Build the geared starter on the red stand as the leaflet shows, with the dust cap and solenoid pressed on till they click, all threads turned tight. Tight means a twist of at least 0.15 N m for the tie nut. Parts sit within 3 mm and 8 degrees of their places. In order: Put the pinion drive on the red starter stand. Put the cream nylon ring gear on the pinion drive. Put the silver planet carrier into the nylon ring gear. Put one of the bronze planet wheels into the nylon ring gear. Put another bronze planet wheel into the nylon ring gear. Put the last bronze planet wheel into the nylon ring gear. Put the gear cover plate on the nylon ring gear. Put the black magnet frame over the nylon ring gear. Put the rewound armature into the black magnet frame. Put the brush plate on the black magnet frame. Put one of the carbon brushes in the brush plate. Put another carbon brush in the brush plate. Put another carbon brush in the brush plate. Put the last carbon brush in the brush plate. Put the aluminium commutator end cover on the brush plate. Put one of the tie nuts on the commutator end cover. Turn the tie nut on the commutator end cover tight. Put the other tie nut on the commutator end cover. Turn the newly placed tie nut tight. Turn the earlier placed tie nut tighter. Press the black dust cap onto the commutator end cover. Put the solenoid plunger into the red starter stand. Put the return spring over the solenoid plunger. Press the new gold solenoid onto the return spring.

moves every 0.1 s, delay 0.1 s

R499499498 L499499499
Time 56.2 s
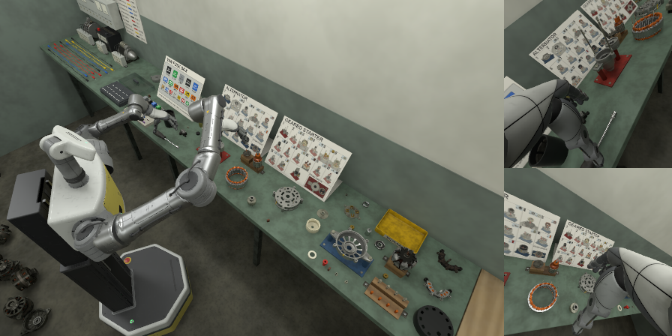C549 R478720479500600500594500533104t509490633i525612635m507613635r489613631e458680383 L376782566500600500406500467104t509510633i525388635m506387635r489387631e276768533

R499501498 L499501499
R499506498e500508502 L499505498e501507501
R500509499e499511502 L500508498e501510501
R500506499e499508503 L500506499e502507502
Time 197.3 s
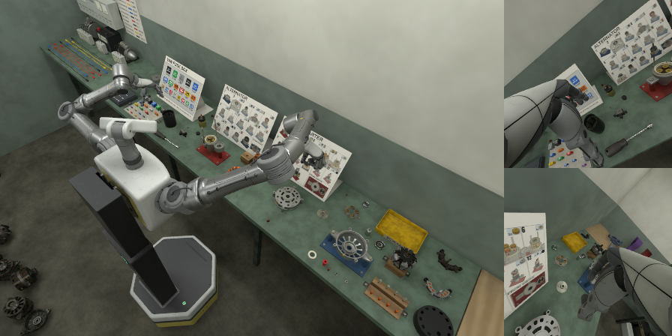C549 R577745460500599489586494449018t516527622i517575624m507547580r489544571e528675398 L370738575500600500434500424104t509510633i525388635m506387635r489387631e281733533

B505461500
B504466500
B503471500
B503477500
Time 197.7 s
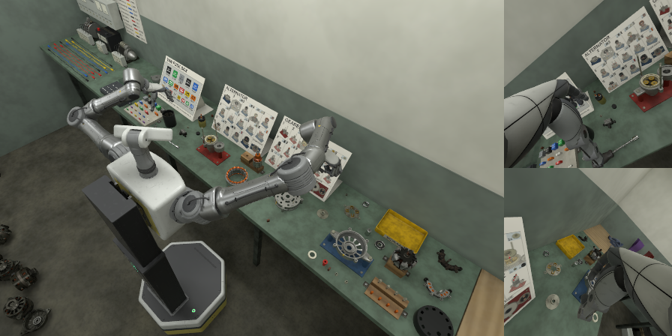C549 R591745451500599489586494449018t516527622i517575624m507547580r489544571e541675389 L384739566500600500434500424104t509510633i525388635m506387635r489387631e294733525

B503483500
B502490500
hold
hold
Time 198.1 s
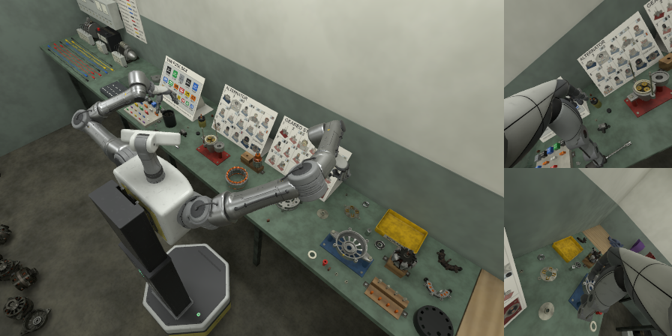C549 R597745447500599489586494449018t516527622i517575624m507547580r489544571e546675387 L389738563500600500434500424104t509510633i525388635m506387635r489387631e298733522

hold
hold
hold
hold
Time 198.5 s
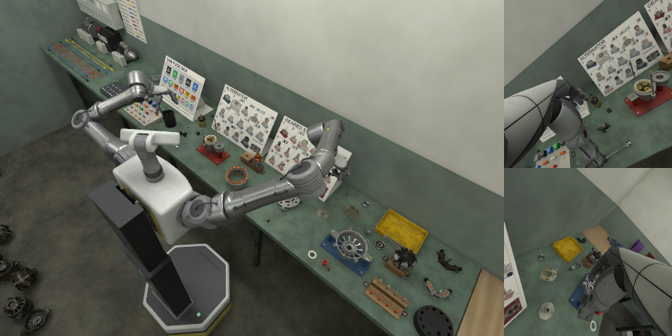C549 R596744448500599488586494449018t516527622i517575624m507547580r489544571e546675387 L388739563500600500434500424104t509510633i525388635m506387635r489387631e298733522

hold
R499499499
hold
hold
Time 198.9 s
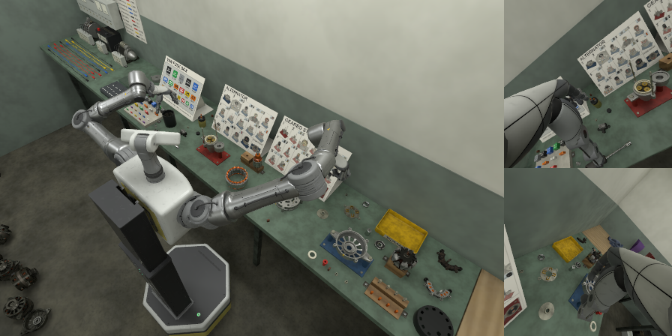C549 R596745448500599488586494449018t516527622i517575624m507547580r489544571e546675387 L389739563500600500434500424104t509510633i525388635m506387635r489387631e298733522

R499511497
R499524494
R499535492500501500500
R499542492
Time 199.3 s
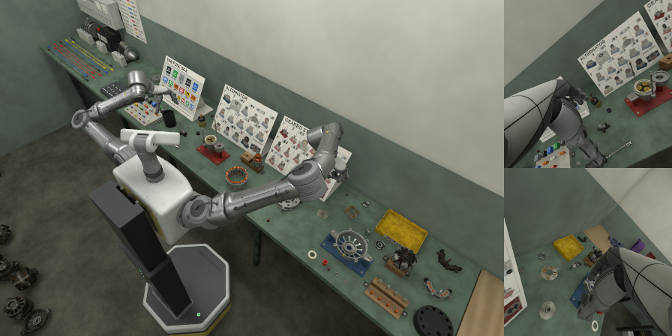C549 R596750447500599488586494449018t516527622i517575624m507547580r489544571e547677387 L388739563500600500434500424104t509510633i525388635m506387635r489387631e298733522

R499546492500501500500
R498547493
R498548495501501500500e508518512
R499548497e507519515
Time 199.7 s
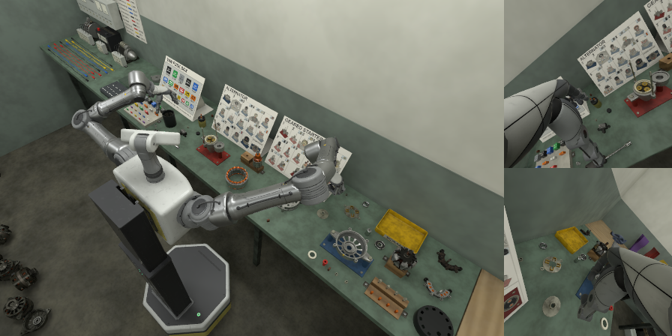C549 R595772444500599488585494447018t516527622i517575624m507547580r489544571e551686390 L389739563500600500434500424104t509510633i525388635m506387635r489387631e298733522

R500548498
R500547498
R499544499
R499539499
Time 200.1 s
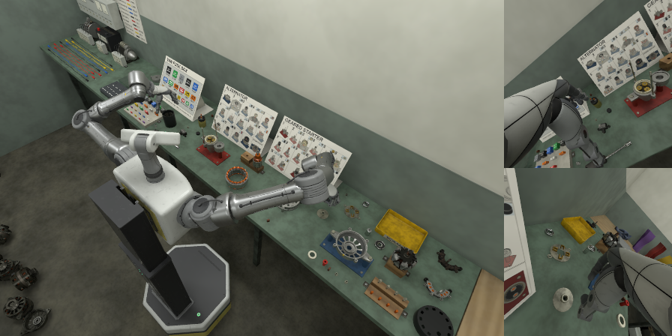C549 R595791444500599488584494447018t516527622i517575624m507547580r489544571e553693394 L389739563500600500434500424104t509510633i525388635m506387635r489387631e298733522

R499531499
R500522499
R499511499
hold
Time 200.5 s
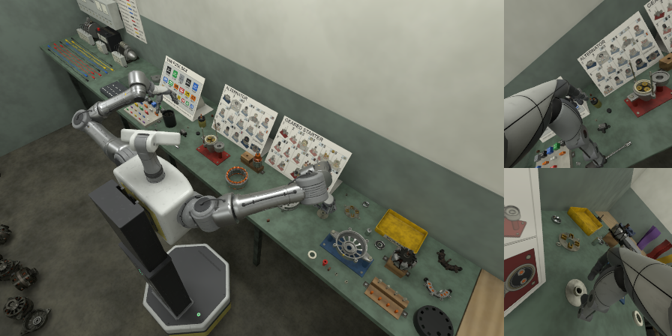C549 R595806444500599488584494447018t516527622i517575624m507547580r489544571e555702399 L389739563500600500434500424104t509510633i525388635m506387635r489387631e298733522

hold
hold
hold
hold
R502505498500500501500
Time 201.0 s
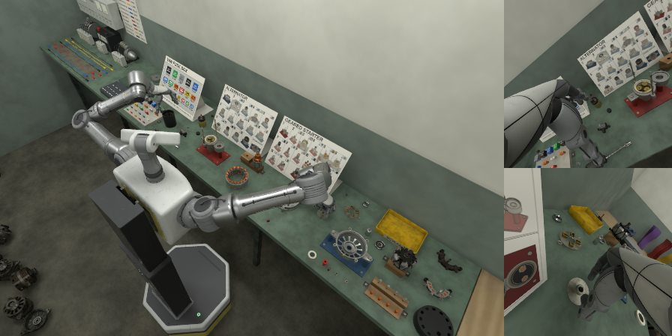C549 R595807444500599489584494447018t516527622i517575624m507547580r489544571e555702399 L389739563500600500434500424104t509510633i525388635m506387635r489387631e298733522

R503511498
R503513498
R501510498
R500505499
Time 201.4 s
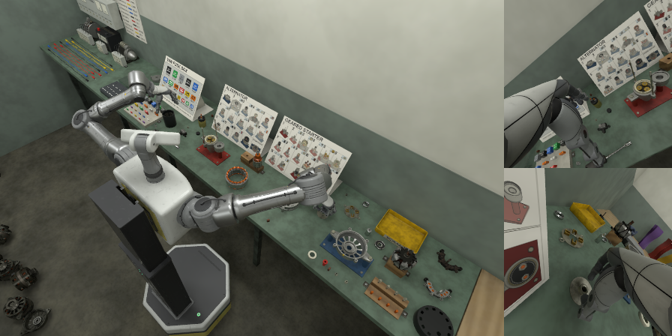C549 R596811443499599488584495447018t516527622i517575624m507547580r489544571e556705400 L389739563500600500434500424104t509510633i525388635m506387635r489387631e298733522

hold
hold
R499499499t500502500i500498500
Rt501505500i501495500
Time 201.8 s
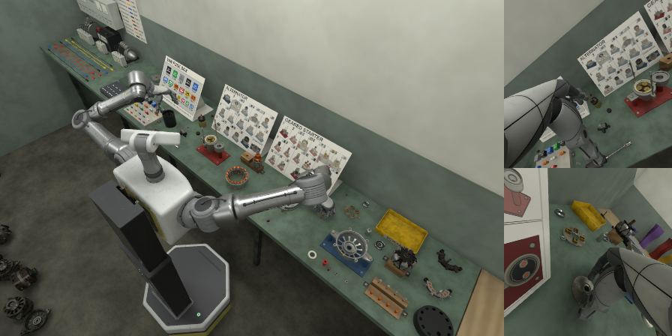C549 R596812443499599489585495447018t516527622i517575624m507547580r489544571e556706401 L389739563500600500434500424104t509510633i525388635m506387635r489387631e298733522

Ri501495500
Rt501505500i501495500
Rt501505500i501495500
Rt501505500i500495500
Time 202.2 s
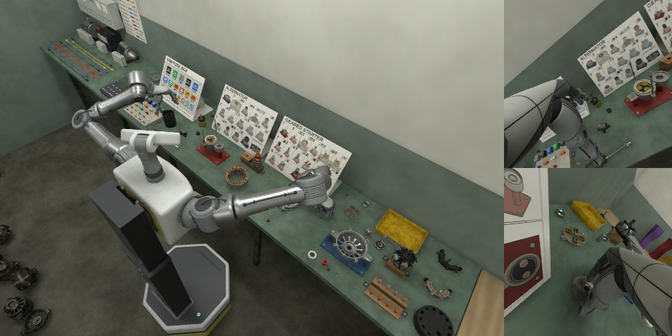C549 R596812443499599489585495447010t517532622i518569624m507547580r489544571e556706401 L389739563500600500434500424104t509510633i525388635m506387635r489387631e298733522

Rt501505500i500495500
Rt500501500i500499499
Rt500504498i501495497m500500499r500500499
Rt500505498m500500497r500500497
Ri501495498
Rt501507498i501494498m500500497r500500497
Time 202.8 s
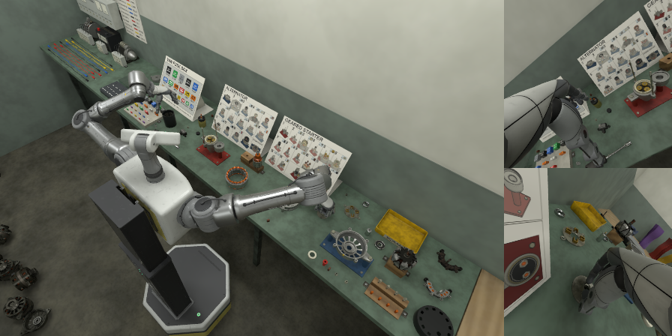C549 R596812443499599489585495447006t517535622i519566623m507547578r489544569e556706401 L389739563500600500434500424104t509510633i525388635m506387635r489387631e298733522

R500499499t501507498i501493498m500500497r500500497
R500498499t501508497m500500497
R500498499t501509497i501492497m500500497r500501497
R500498499t501510497i502491496m500500497
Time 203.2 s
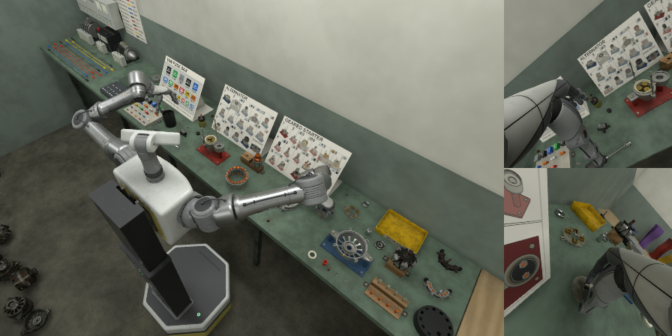C549 R596812443499599489585495447005t517535622i519566624m507547574r489544565e556705400 L389739563500600500434500424104t509510633i525388635m506387635r489387631e298733522

R500498499t501511497i502490496m500500497r500501498
R499497499t501511496i502489495m500501497r500501498
Rt501512496r500501498
R500498499t501513496i501487494m500501498r500501498
